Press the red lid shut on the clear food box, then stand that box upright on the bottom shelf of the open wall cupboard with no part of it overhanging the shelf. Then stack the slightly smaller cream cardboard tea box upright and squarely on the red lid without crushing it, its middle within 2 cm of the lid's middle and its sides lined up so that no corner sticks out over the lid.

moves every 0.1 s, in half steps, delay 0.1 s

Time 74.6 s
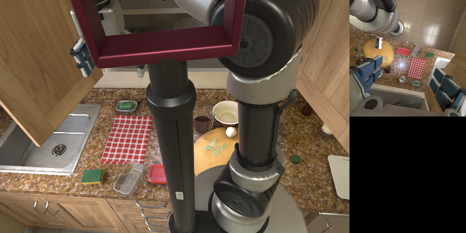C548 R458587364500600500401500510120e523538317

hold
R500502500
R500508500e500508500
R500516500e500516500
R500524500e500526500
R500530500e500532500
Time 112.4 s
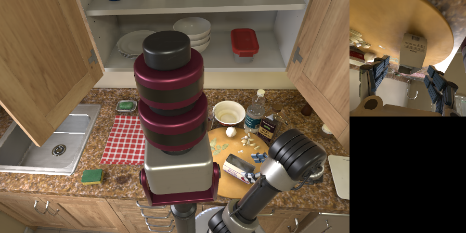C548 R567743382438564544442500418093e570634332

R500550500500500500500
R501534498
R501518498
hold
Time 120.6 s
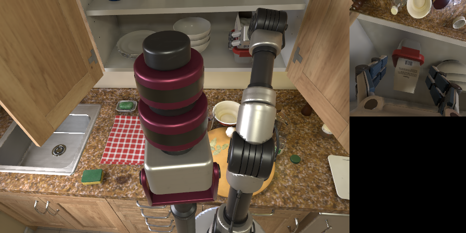C548 R557620437506564576400500508111e534623321

R492496414
R495498434
R495500454
R497502476
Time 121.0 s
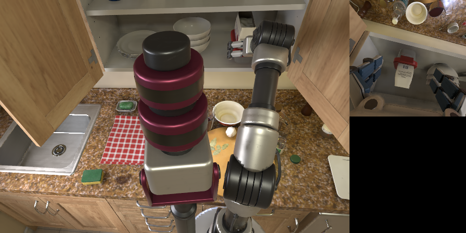C548 R555619423506564577400500508120e530622308

hold
hold
hold
hold
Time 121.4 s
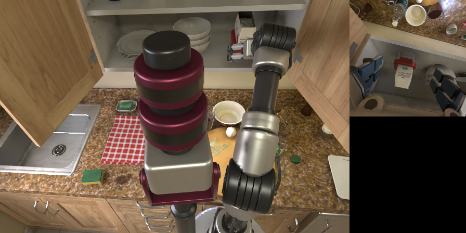C548 R555619422506564576400500508120e530622307

hold
hold
hold
hold
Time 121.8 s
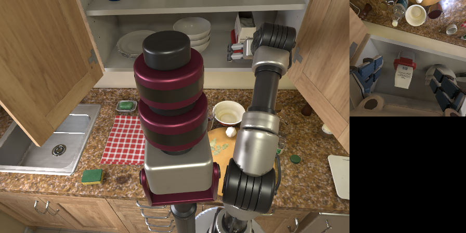C548 R555619422506564576400500508120e530622307

hold
hold
hold
hold
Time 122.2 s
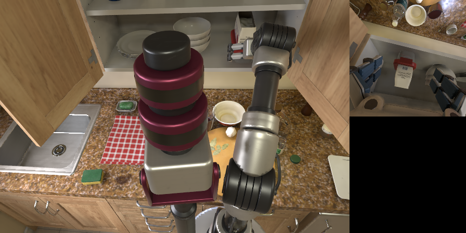C548 R555619422506564576400500508120e530622307

done
